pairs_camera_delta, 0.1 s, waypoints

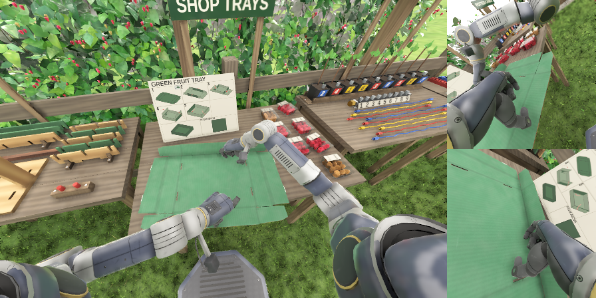R 40 53 688, 5 68 73, -87 -34 37, 29, tips 16 17 107, 16 77 108, 6 43 74, -10 40 66, -21 39 59. L 14 224 520, 21 50 84, -71 67 -22, 28, tips 16 -17 106, 16 -77 107, 6 -44 74, -10 -40 66, -21 -39 59. Base. Head -6 49. Camera 580, 0 -66 -75

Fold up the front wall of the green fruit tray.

R: position x=+5 y=+5 z=+11 rotation rx=+2.0 ry=-4.5 rz=-1.3 grip=-1 thumb thumb_x=-1 thumb_y=+1 thumb_z=+0 index index_x=+0 index_y=+0 index_z=+0 middle middle_x=+0 middle_y=+0 middle_z=+0 ring ring_x=+0 ring_y=+0 ring_z=+0 little little_x=+0 little_y=+0 little_z=+0 | L: position x=+7 y=+32 z=-9 rotation rx=+0.1 ry=+0.0 rz=-0.1 grip=+1 thumb thumb_x=+0 thumb_y=+1 thumb_z=+0 index index_x=+0 index_y=+0 index_z=+0 middle middle_x=+0 middle_y=+0 middle_z=+1 ring ring_x=+0 ring_y=-1 ring_z=+1 little little_x=+1 little_y=+0 little_z=+0 | base forward=+0 left=+0 turn_left=+0.0 | head pan=-0.8 tilt=-0.6
